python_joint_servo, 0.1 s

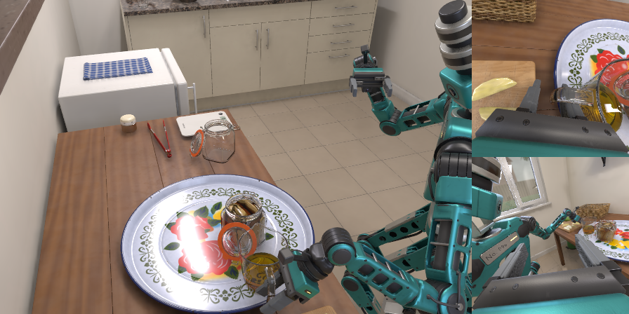R joints 44 23 -10 116 -56 85 -26, 321 -61 303, -35 93 -7, 94 35 -5, 94. L joints -12 44 49 109 -142 82 12, 363 636 69, 58 41 -71, 58 -82 0, 39. Torso joints 53. Camera 153 1156 821, 40 -73 -55, -88 -47 -1
right.servo_j([0.762, 0.399, -0.169, 2.027, -0.977, 1.482, -0.459])
right.gripper.move(0.094)
left.servo_j([-0.216, 0.773, 0.862, 1.897, -2.477, 1.426, 0.205])
left.gripper.move(0.039)
torso.move(0.053)

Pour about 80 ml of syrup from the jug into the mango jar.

left.gripper.move(0.000)
